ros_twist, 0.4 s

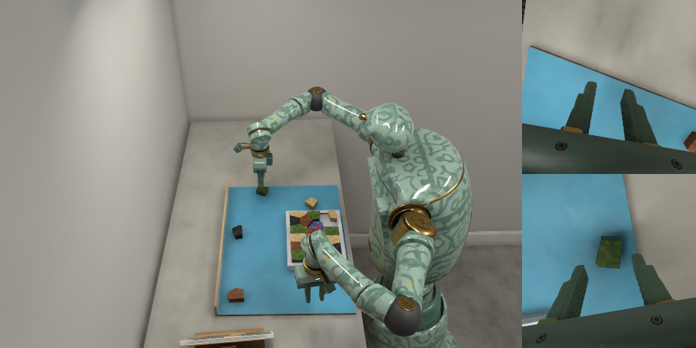R 546 -261 76, 0 1 -100, -3 -100 -1, 51. L 380 323 104, 0 0 -100, 99 16 0, 29. Base. Camera 469 1355 1379, 4 -78 -62, -100 -2 -4

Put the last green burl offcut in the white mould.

right_twist: {linear: {x: -0.001, y: 0.002, z: -0.010}, angular: {x: 0.00, y: 0.00, z: -1.80}}
right_gripper: {position: 0.051}
left_twist: {linear: {x: 0.000, y: 0.000, z: 0.000}, angular: {x: 0.00, y: 0.00, z: 0.00}}
left_gripper: {position: 0.029}
cmd_vel: {linear: {x: 0.000, y: 0.000}, angular: {z: 0.000}}
